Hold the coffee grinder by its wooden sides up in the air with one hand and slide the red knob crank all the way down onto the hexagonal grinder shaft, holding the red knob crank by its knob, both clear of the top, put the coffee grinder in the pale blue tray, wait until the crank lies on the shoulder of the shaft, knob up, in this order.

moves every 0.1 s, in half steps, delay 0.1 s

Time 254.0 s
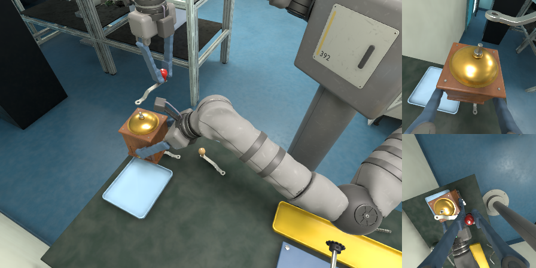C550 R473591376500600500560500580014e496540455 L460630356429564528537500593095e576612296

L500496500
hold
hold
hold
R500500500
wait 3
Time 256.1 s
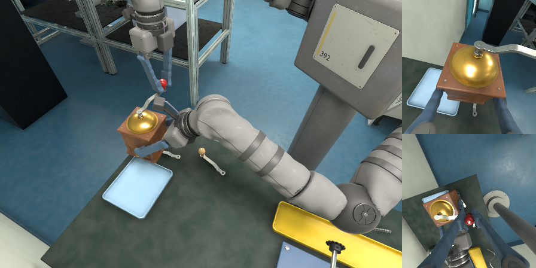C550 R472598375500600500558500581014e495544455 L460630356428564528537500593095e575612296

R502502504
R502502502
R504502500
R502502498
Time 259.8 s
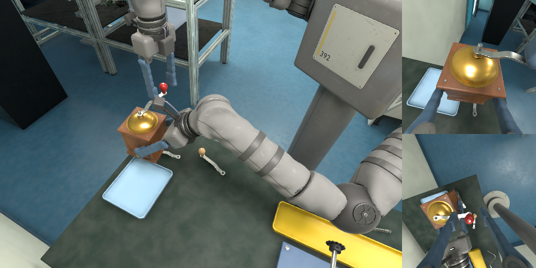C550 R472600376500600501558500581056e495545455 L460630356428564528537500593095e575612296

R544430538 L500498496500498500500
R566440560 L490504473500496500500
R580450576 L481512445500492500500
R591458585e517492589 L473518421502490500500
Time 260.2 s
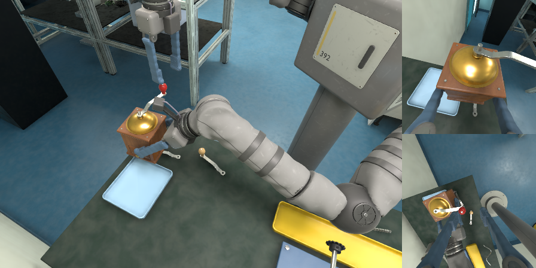C550 R478589380499600500558500581056e497539460 L460630355428564528536500593095e575612296

R591466583 L471522414502490500500
R568476560 L471524414500488502500
L471528419500490502500
R513496511 L478540435500490502500
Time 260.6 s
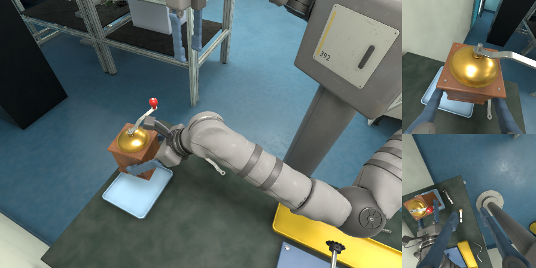C550 R492583394498600500558501581056e500537474 L455634342427564524531500595095e577612294

L483548453
L493550476
L497544488
L500528496
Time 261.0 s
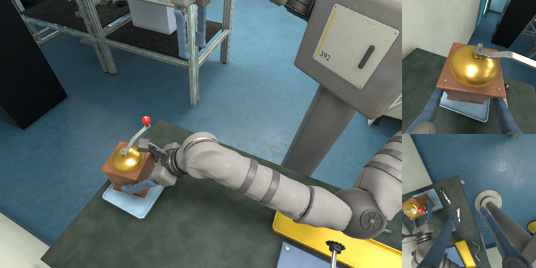C550 R493582395499600500558500581056e500537476 L452642333426564521527500596095e578615294

L502514500
hold
hold
hold
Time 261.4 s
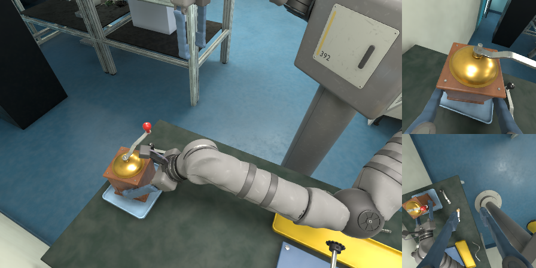C550 R493582395500600501558500581056e500537475 L451646332426564521527500596095e579617295

hold
L500500500
L500504500
L500508500
L502510500
L502510500
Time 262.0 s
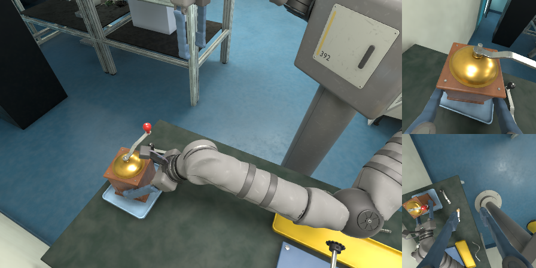C550 R493582395500600501558500581056e500537475 L451647332426564521527500596095e579617295

L502510500
L500510500
L500510500
hold
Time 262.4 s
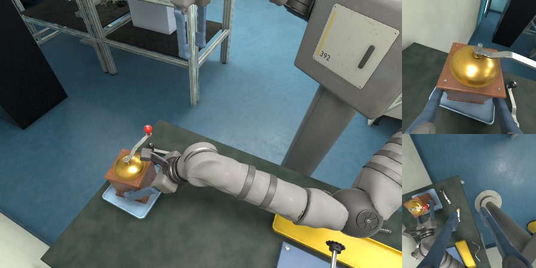C550 R493582395500600501558500581056e500537475 L451649332426564521527500596095e579618296

L502496500
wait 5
L500500500500500500529
hold
hold
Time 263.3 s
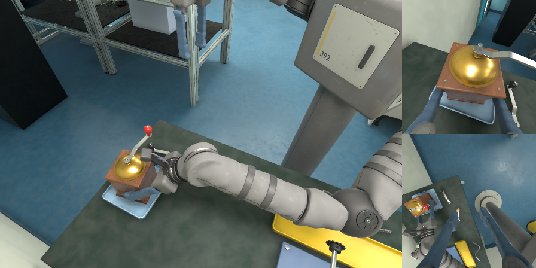C550 R493582395500600501558500581056e500537475 L452649332426564521527500596095e579618296

hold
L500502500
hold
L510500497
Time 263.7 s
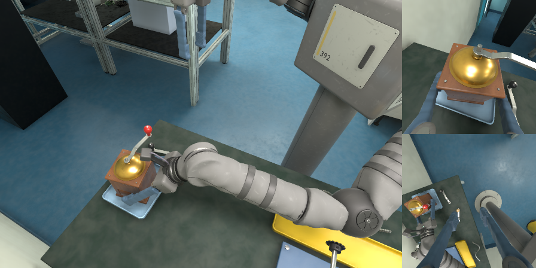C550 R493582395500600501558500581056e500537475 L451649332426564521527500596124e579618296

L532496492
L555492485
L569490482
L577486484
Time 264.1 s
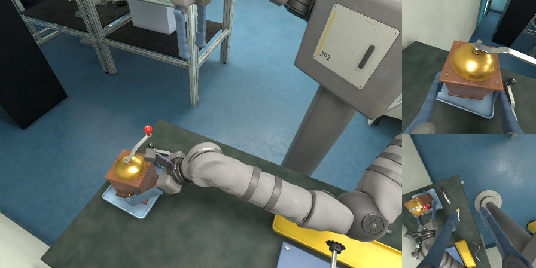C550 R493582395500600500558500581056e500537475 L455648331426564520527500596124e583619293

L585486487
L594484493
L602484500
L592486505
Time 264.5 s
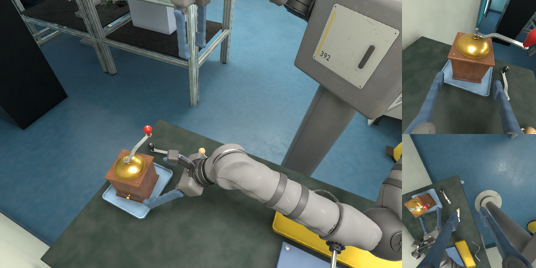C550 R493582395500600500558500581056e500537476 L469646329426564520527500596124e593620285

L564490504
hold
hold
hold
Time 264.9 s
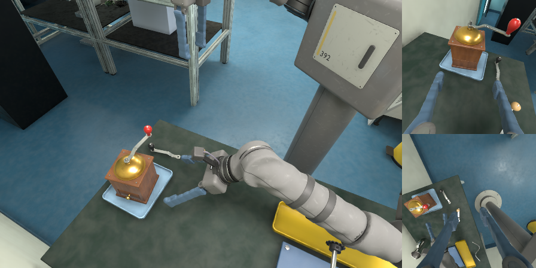C550 R493582395500600500558500581056e500537476 L481644329426564520527501596124e602621280

hold
hold
hold
hold
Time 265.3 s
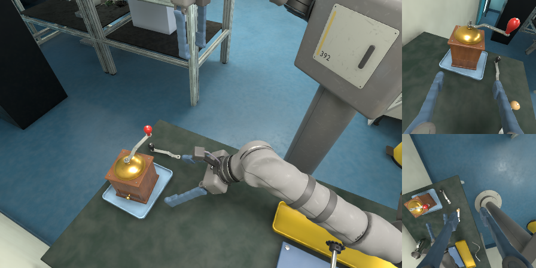C550 R493582395500600501558500581056e500537475 L481644330426564521527500596124e602621280

hold
hold
hold
hold
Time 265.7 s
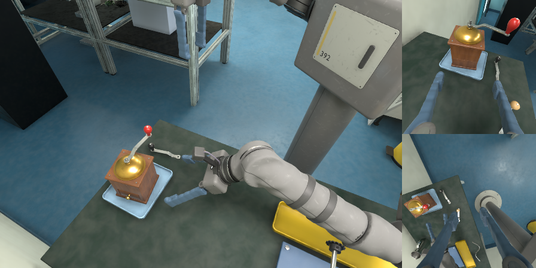C550 R493582395500600501558500581056e500537475 L481644330426564521527500596124e602621280

hold
hold
hold
hold
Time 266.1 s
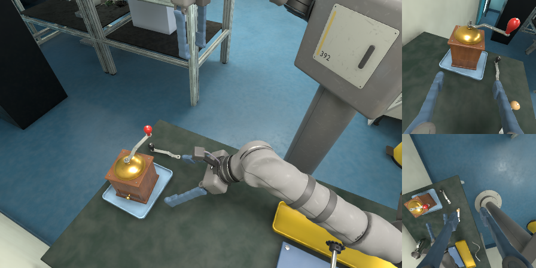C550 R493582395500600501558500581056e500537475 L481644330426564521527500596124e602621280

hold
hold
hold
hold
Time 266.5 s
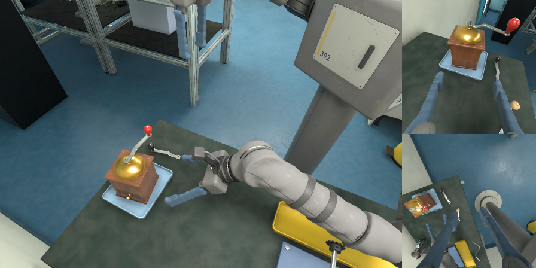C550 R493582395500600501558500581056e500537475 L481644330426564521527500596124e602621280

done
